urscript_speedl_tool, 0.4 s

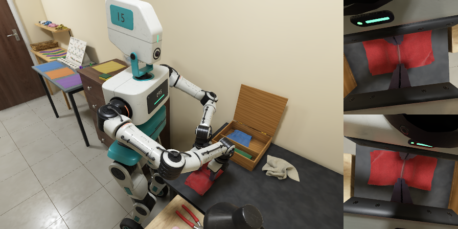R 212 863 645, -10 99 10, 71 0 71, 2. L 149 863 711, 0 100 0, -71 0 -70, 2. Base. Camera 883, 0 58 82, 100 0 0

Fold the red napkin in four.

speedl(in_tool([0.005, -0.002, -0.045, 0.01, -0.02, 0.02]), a=5) # right
rq_move(255) # right
speedl(in_tool([-0.001, -0.001, -0.045, 0.02, 0.02, -0.02]), a=5) # left
rq_move(255) # left
set_base([0.000, 0.000, 0.000])
